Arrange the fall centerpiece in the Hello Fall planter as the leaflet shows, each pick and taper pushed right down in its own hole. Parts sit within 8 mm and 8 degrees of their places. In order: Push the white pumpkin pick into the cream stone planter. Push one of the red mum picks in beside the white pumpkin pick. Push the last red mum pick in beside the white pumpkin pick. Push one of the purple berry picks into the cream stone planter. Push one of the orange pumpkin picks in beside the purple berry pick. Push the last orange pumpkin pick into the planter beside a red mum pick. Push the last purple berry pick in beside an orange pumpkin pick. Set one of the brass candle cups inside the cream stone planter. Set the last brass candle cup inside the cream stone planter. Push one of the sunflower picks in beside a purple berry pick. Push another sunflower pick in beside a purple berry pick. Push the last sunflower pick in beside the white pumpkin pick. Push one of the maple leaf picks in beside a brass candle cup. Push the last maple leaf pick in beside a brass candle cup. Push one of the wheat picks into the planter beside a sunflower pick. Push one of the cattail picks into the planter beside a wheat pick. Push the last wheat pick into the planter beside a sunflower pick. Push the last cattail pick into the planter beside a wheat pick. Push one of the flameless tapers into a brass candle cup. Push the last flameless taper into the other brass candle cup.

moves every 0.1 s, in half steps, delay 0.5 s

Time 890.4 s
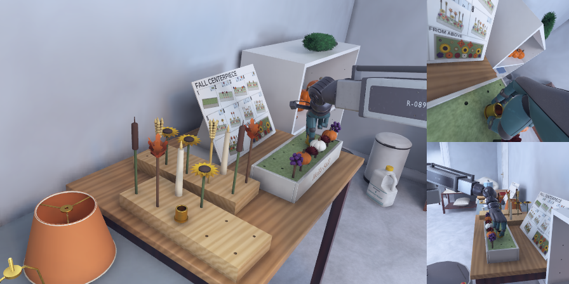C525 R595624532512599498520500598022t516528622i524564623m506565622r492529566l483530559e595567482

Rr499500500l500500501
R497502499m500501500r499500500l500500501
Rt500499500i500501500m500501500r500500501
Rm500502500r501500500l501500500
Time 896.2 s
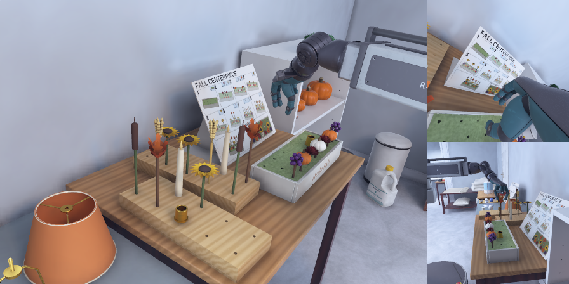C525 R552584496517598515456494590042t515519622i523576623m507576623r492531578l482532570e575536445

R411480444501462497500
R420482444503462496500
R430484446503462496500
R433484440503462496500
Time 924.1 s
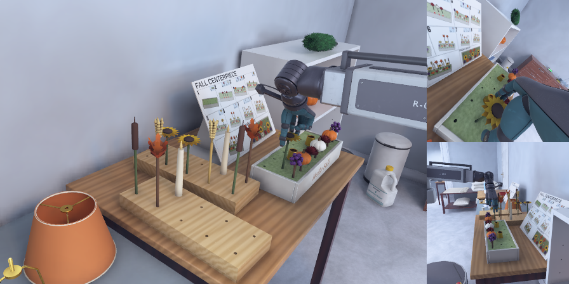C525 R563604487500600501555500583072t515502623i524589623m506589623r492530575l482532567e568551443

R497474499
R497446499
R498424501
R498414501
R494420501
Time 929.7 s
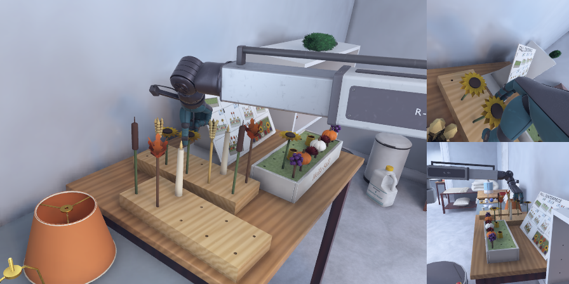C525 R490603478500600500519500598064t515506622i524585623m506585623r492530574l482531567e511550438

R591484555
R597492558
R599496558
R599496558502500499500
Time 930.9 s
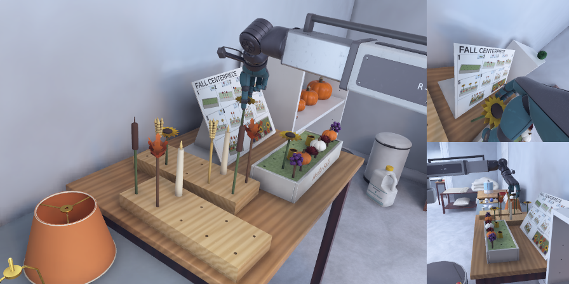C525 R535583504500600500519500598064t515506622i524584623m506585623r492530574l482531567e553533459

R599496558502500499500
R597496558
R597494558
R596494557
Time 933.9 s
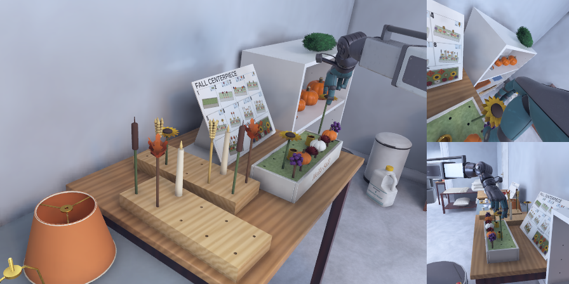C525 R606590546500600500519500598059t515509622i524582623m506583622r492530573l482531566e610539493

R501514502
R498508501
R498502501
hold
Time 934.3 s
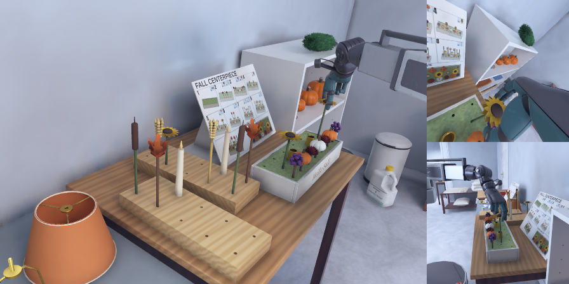C525 R606594545500600500519500598058t515509622i524582623m506583622r492530573l482531566e610543492

hold
hold
R497514499
R496528502
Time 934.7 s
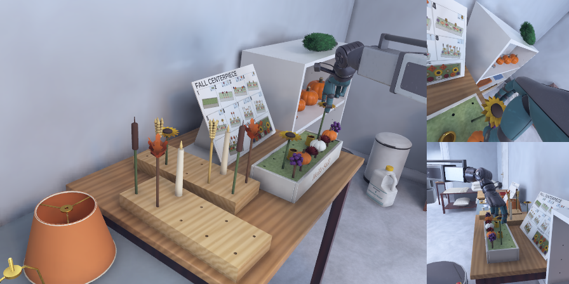C525 R606596545500600500519500598058t515509622i524582623m506583622r492530573l482531566e610545492

R495534503
R495532503
R496520500
hold
R497500499
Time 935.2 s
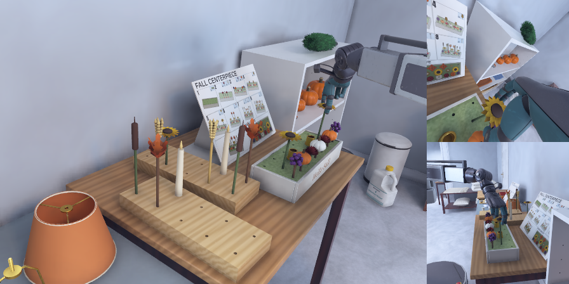C525 R606598545500600500519500598058t515509622i524582623m506583622r492530573l482531566e610545493

Rt501502500i500497500l501500500
hold
hold
Rt500501500i500498500r500500499
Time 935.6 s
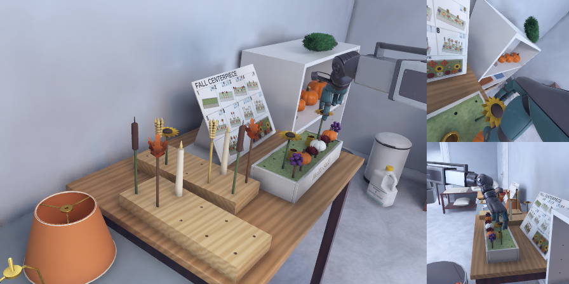C525 R606604546500600500519500598058t515509622i524582623m506582622r492530573l482531566e610551493

Rt499500500i499500500r500500501l500500501
Rt500499500i500501500m500501500r500500501l500500501
Rt500498500i500501500r499500500l500501500
Ri500501500m500502500r500500499l500500499
Rt500498500i500502500m500502500
Rt500495500i500505500m500506500l501500500
Rt500492500i500509499m500510500r500500502l501501502
Rt500492500i500509499m500509500r500501503l501501504
Rt500496500
Rm500502501r499501502l500500503
Rt500501500r499500502
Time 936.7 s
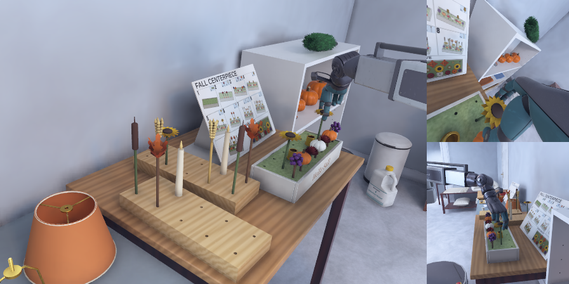C525 R606604546500600500519500598063t515507622i524585623m506585622r492530573l482531565e609551493

hold
Rl500501501
hold
hold
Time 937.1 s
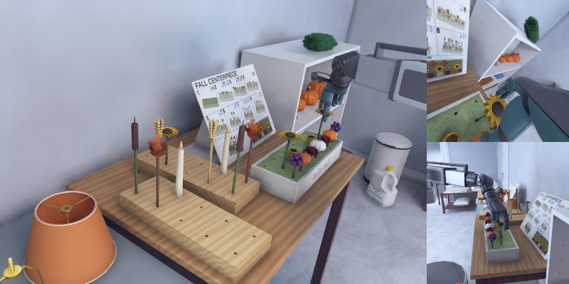C525 R606604546500600500519500598080t515499622i524594622m507594622r492531576l482532569e609551493

R497474499
R495450498
R483442493
R466450486t500499500i500501500m500501500
R440462474500496500500
R417474464500494500500
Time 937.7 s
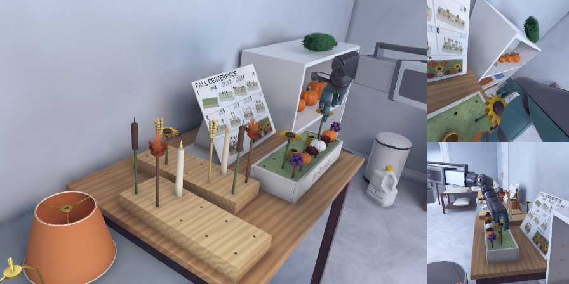C525 R606603546500600500519500598080t515500622i524595622m507595623r491531578l481532570e609551493

R400482459500494500500
R394490455500494500500
R393494453500494500500
R393494453498494501500
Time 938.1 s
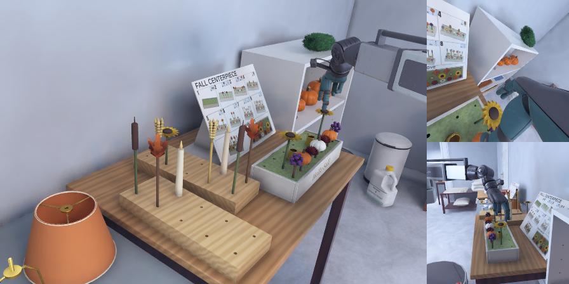C525 R601592544500600500519500598081t515500622i524595622m507595623r491531578l481532570e607542492

R392492454498494501500
R392492456498492501500
R392494454500492500500
R392494456501494502500
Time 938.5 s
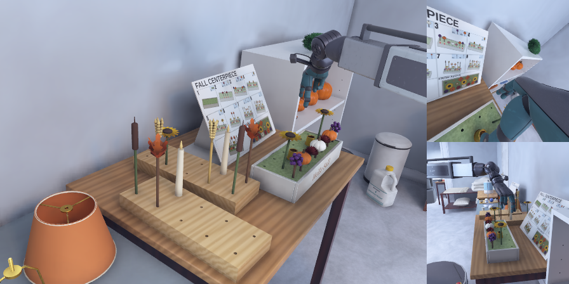C525 R578589534500600501514499599082t515499622i524596622m507596623r491531578l481532570e588539482

R392492456499494503500
R392492456498494501500
R392492454500494500500
R394494455500494500500
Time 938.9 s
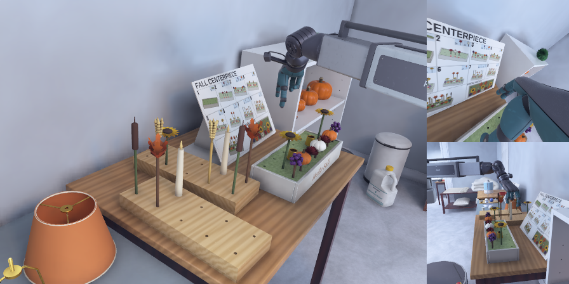C525 R556587524501600500509499600082t515499622i524596622m507596623r491531578l481532570e570537475

R394494455498492501500
R394494455498492501500
R392494454
R392494456501494502500
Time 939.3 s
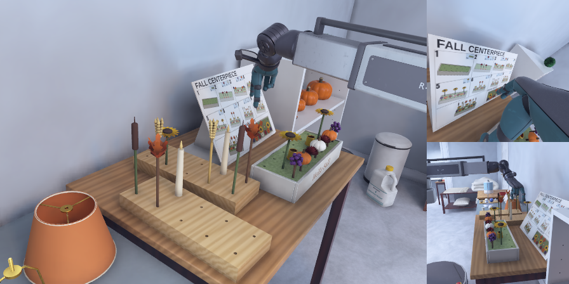C525 R533586515500600501505499600082t515499622i524596622m507596623r491531578l481532570e552536467

R394494455501494502500
R394494455498492501500
R394496455498492501500
R398500458498492501500
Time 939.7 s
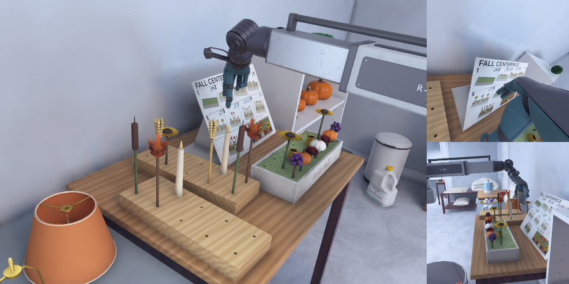C525 R514585506500600500501500600082t515499622i524596622m507596623r491531578l481532570e538535462

R412510464
R432524472501496502500
R460544482
R483558493
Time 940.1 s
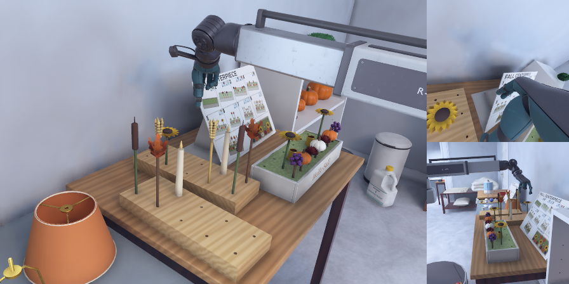C525 R489583495500600500496500600082t515499622i524596622m507596623r491531578l481532570e514534453

R496560500
R500552500
R500530500
hold
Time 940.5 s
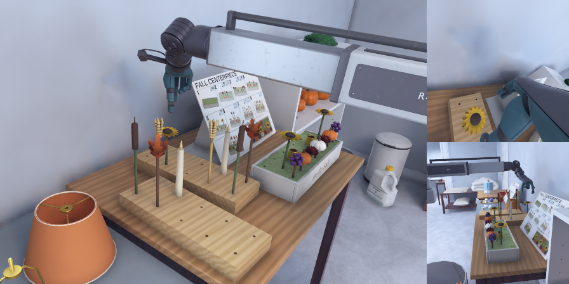C525 R474588489500600501493499600082t515499622i524596622m507596623r491531578l481532570e502538449

hold
hold
hold
hold
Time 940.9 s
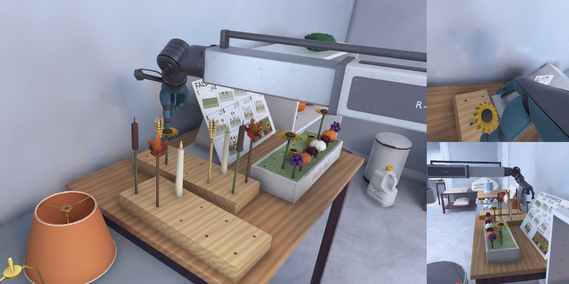C525 R473599489500600500493500600082t515499622i524596622m507596623r491531578l481532570e501547448

hold
R501500502
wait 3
R501524502
R501546502t500502500i500498500m500499499
R501550502i500499500m499500500
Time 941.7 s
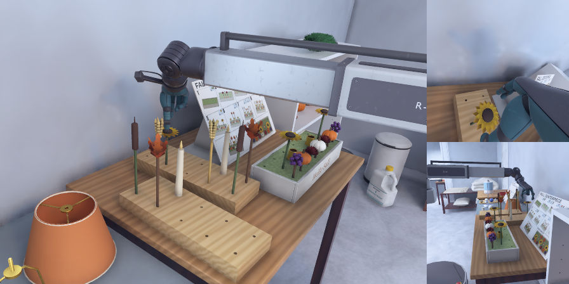C525 R474599489500600500493499600082t515499622i524596622m507596623r491531578l481532570e501547449

R500542500t500503500i500499500m500499500r500499497l501500499
R500524500i500498501m500498500r500500499l501500501
hold
Rm500498500
Rt500503500i500491501m500497500
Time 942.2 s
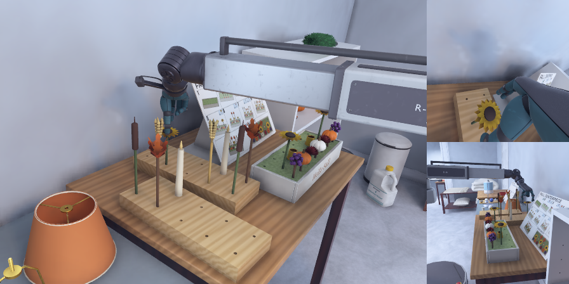C525 R474605489500600500493500600080t515500622i524594622m507595623r491531578l481532570e502553449

Rt500506500i500488501m500494500
Rt500509500i500489500m500492500
Rt500499500i500502500m500490500
Rt500501500i499500500m500499500
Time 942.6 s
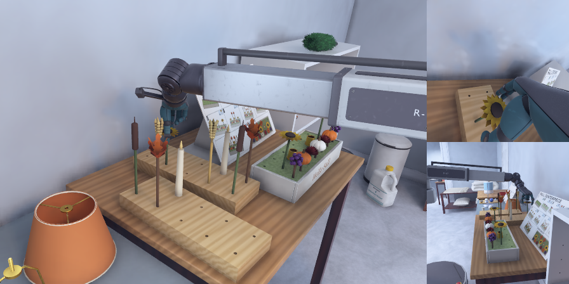C525 R474609489500600501493499600076t515502622i524593622m506594623r491531578l482532570e502556449

Rt501502500i499497500r500499497l501500498
Rt500504500r500499496l501500497
hold
Rr500499497l501500498
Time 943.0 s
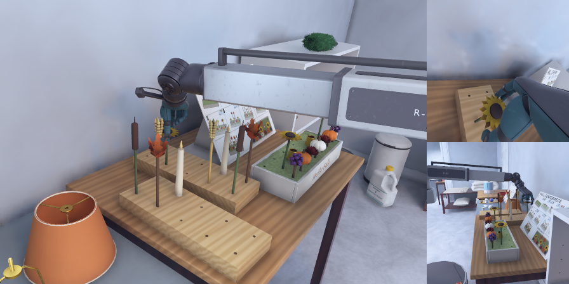C525 R474609489500600501493499600066t515505622i524585623m506586623r491532578l482532571e502556449

Rm500499500r500499497
hold
R498486501
R498462501
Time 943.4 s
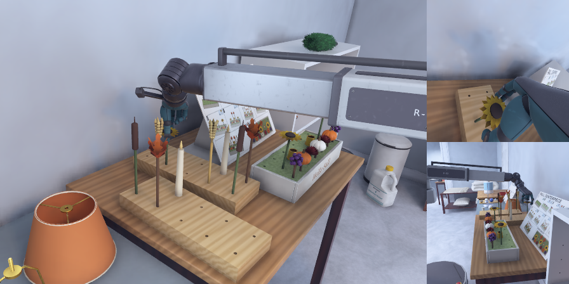C525 R474609489500600500493499600066t515505622i524586623m506586623r491531576l482532568e502556449

R503444501
R508438503
R526442507
R549454513
R577466519
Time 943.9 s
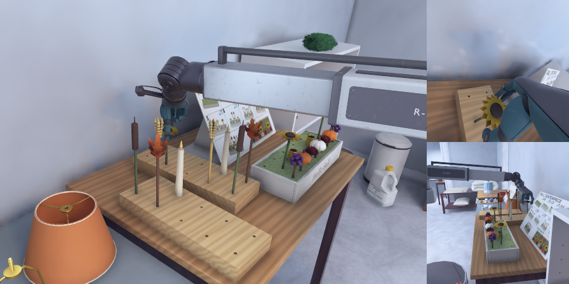C525 R474605489500600500493500600065t515506622i524586623m506586623r491530574l482532566e501553449

R595478524499500498500
R603482526
R606486527
R606488527
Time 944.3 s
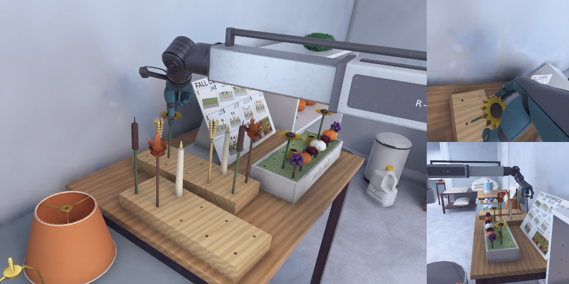C525 R478595490499600501493499600064t515506622i524586623m506586623r491530574l482532566e504545449

R606488527
R606488527t500503500i500495500m500498500l501500500
R606488527
R606488527499502498500
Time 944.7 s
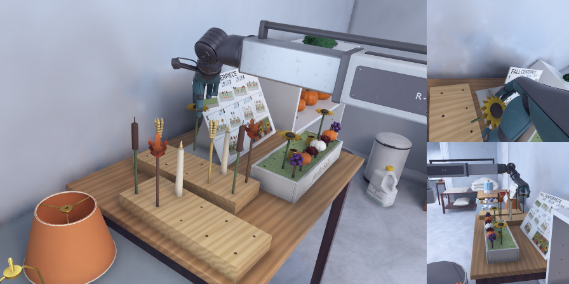C525 R501589496499600500492500600064t515506622i524586623m506586623r491530574l482532566e527539453

R606488527
R604488528
R606488527
R606488527
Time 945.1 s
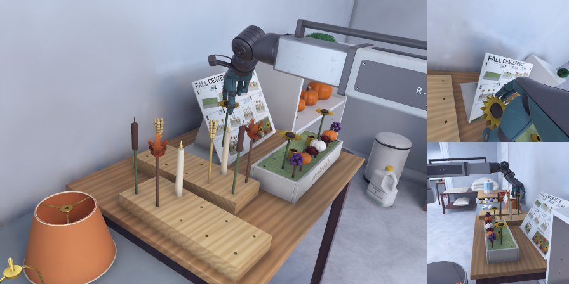C525 R520587501500600500492500600063t515507622i524585623m506585623r491530574l482532566e542537456

R605488525
R603488526
R599490526
R590492524
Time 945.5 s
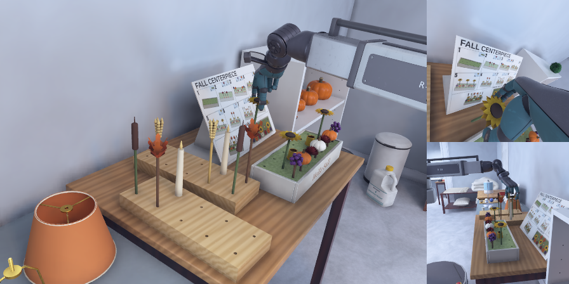C525 R546584508499600499493501600062t515507622i524584623m506584623r491530574l482532566e567534461

R573498519
R556508514
R547518512
R533528508
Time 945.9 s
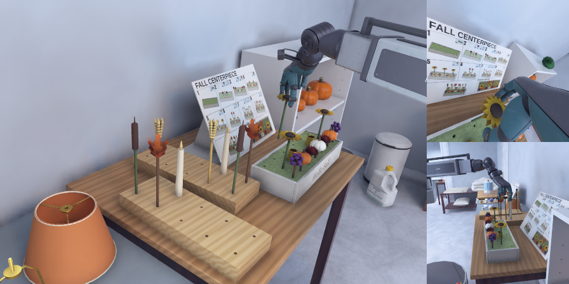C525 R565582513499600499493500600061t515507622i524584623m506584623r491530574l482532566e581533463

R516536505
R503532501
R500516500
hold
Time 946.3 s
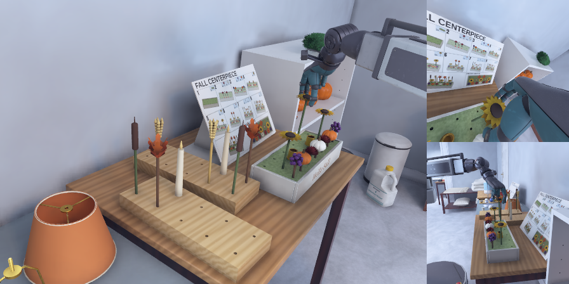C525 R582583517499600499493501600061t515508622i524584623m506584623r491530574l482532566e597534466

hold
R497500499
hold
hold
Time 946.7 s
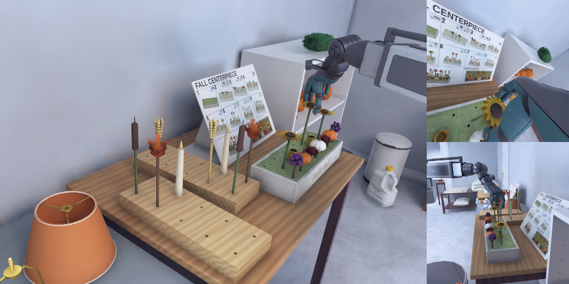C525 R584589518500600500493500600061t515508622i524583623m506584623r491530574l482532566e599538467

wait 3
R496500500
hold
R497500499t500504500i500496501m500498500
hold
hold
R499508494
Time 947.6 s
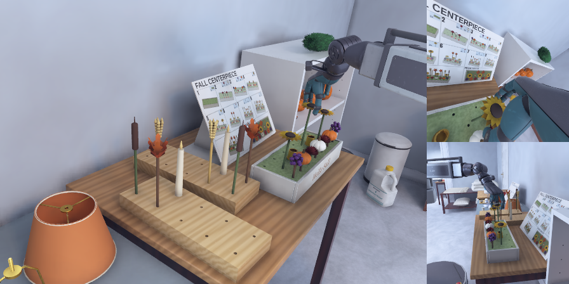C525 R584589518500600500493500600061t515508622i524583623m506584623r491530574l482532566e599538467

R501516488
R503518487
R503516492
R502516499
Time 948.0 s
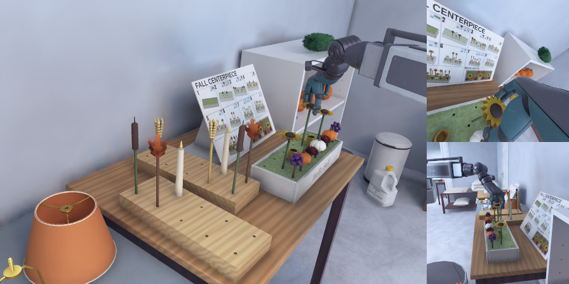C525 R584589517500600500493500600059t515508622i524583623m506583623r491530574l482532566e599538467

R501516502
R500516504
R499514503
R499510503
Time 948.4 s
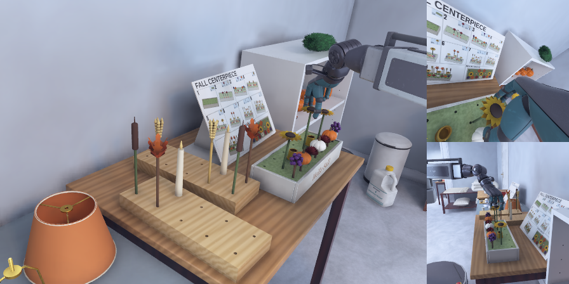C525 R585592515500600500493500600059t515509622i524583624m506582623r491530574l482532566e600541465

R500504500
hold
hold
R497500499
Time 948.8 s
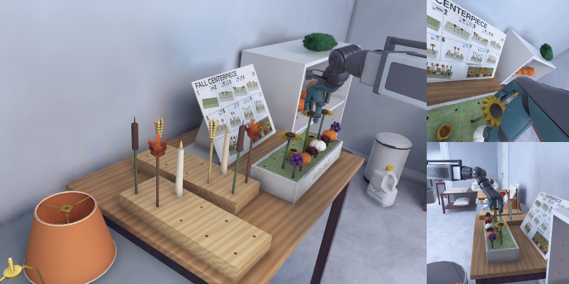C525 R585595516500600500493500600058t515509622i524582624m506582623r491530574l482532566e600543465

hold
Rt501502500
hold
R498498501
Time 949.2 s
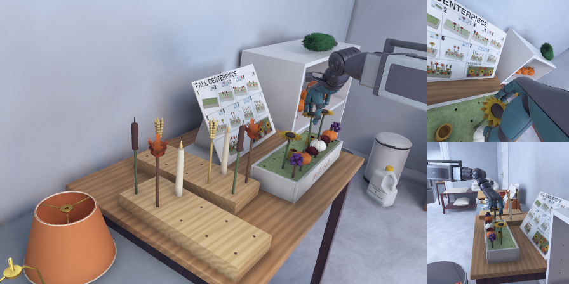C525 R585596516500600500493500600057t515510622i524581624m506582623r491530574l482532566e600544465

R498490501
R498478501
R501470502
R501468502
R499480503
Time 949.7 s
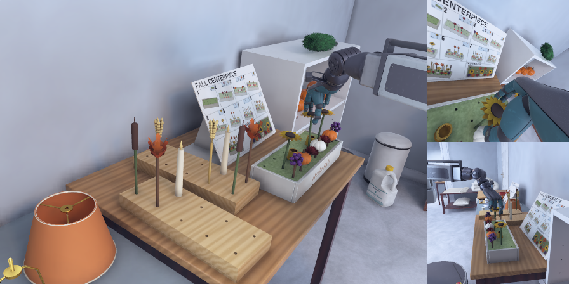C525 R585596516500600500493500600056t515511622i524582624m506582623r491530574l482532566e600544465

hold
hold
hold
hold
